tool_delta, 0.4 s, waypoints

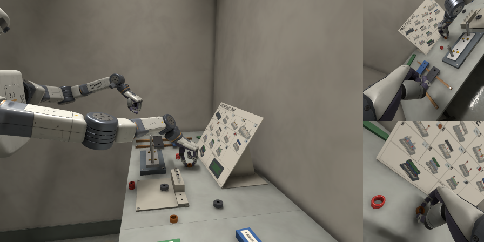R 37 411 959, 4 100 0, 99 -4 17, 9, tips 15 29 124, 15 64 125, 6 44 66, -10 41 59, -21 40 53. L -264 245 1265, 0 100 0, -98 0 18, 0, tips 35 -65 102, 21 -42 64, 5 -40 64, -10 -38 58, -22 -38 55. Base. Camera 1209, 0 22 98, 100 0 0

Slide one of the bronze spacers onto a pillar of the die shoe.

R525475463500500500491t500506499i501495499m500501499r499501499l500501499 L500500500t499499501i500500500m501500500r500500500l500500501 B500500500
